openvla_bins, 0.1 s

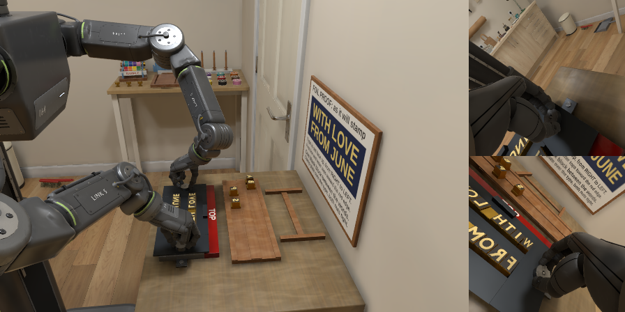R -120 195 745, 4 88 48, 99 -9 10, 18, tips 15 24 104, 20 53 105, 5 55 105, -9 36 47, -18 35 43. L -141 82 955, -4 88 48, 95 18 -26, 19, tips 13 -23 104, 20 -54 105, 5 -55 106, -9 -36 47, -18 -35 43. Base. Camera 555, 0 -88 -47

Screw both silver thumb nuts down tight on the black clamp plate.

128 128 128 129 121 125 61 128 127 128 128 129 128 128 129 128 128 128 128 128 128 128 128 128 127 128 122 125 64 128 129 128 128 128 128 128 127 128 128 128 128 128 128 128 128 128 128
